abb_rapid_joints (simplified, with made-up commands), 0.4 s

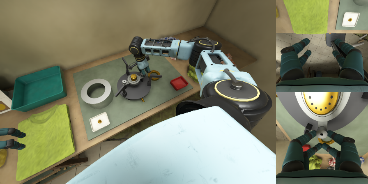R joints 66 54 -80 90 68 -93 42, 481 -345 132, -9 -24 -97, 99 -12 -6, 22, tips 19 -19 131, 19 19 131, -19 7 127, -19 -6 127. L joints 98 84 -84 132 -79 98 -48, 346 294 313, 0 -3 -100, -11 -99 3, 62, tips 19 39 131, 19 -39 131, -19 -39 131, -19 39 131. Torso joints 781. Base. Head -34 59. Camera 110 -38 666, 43 -29 -86, -56 -83 0
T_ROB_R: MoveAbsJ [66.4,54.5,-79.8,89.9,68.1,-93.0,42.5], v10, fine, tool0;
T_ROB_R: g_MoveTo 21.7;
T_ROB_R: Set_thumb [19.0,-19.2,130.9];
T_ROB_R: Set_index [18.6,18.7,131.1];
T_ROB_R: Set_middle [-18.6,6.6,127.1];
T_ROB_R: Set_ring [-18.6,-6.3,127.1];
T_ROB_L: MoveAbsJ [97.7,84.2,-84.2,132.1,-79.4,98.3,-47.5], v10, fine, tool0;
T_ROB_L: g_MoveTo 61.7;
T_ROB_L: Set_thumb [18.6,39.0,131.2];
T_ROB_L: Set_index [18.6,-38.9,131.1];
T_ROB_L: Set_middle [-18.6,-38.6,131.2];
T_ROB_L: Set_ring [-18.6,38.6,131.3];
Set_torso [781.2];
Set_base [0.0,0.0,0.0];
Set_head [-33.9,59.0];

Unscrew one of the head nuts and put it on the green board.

T_ROB_R: MoveAbsJ [67.4,62.4,-83.1,99.1,66.4,-77.5,-16.9], v100, fine, tool0;
T_ROB_R: g_MoveTo 6.7;
T_ROB_R: Set_thumb [19.0,-10.2,127.9];
T_ROB_R: Set_index [18.6,5.6,127.0];
T_ROB_R: Set_middle [-18.6,7.9,127.1];
T_ROB_R: Set_ring [-18.6,-7.6,127.1];
T_ROB_L: MoveAbsJ [97.8,84.2,-84.1,132.1,-79.3,98.3,-47.5], v10, fine, tool0;
T_ROB_L: g_MoveTo 62.1;
T_ROB_L: Set_thumb [18.6,39.2,131.2];
T_ROB_L: Set_index [18.6,-38.4,131.2];
T_ROB_L: Set_middle [-18.6,-38.4,131.2];
T_ROB_L: Set_ring [-18.6,38.9,131.3];
Set_base [-0.1,-0.1,0.0];
